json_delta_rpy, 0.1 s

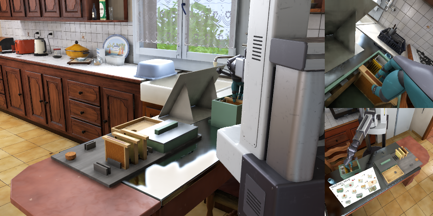R 724 -136 134, 8 6 -99, 68 -74 1, 13, tips 15 33 122, 21 63 123, 4 59 123, -12 56 120, -28 58 108. Base. Camera -692 563 550, 93 -21 -29, -22 -98 0

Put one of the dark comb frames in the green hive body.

{"arm": {"grip": 0.00}}
